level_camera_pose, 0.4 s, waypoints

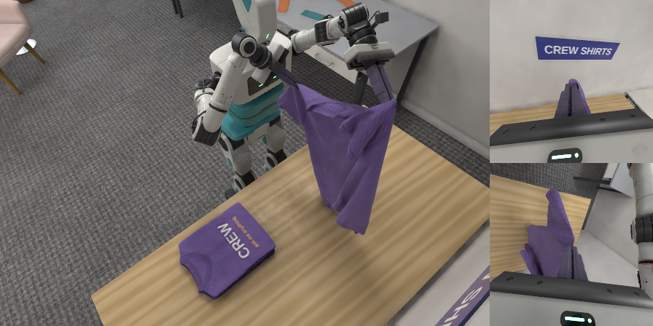R 118 745 849, 65 75 14, 57 -60 56, 2. L 324 605 591, 26 44 -86, -87 -28 -41, 3. Base. Camera 2097, -7 82 57, 100 8 0
R529686462565575514557440556002 L581651398526544414413472459003 B500500500

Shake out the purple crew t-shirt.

R522668466556580523561442553000 L578654394523544413413469461001
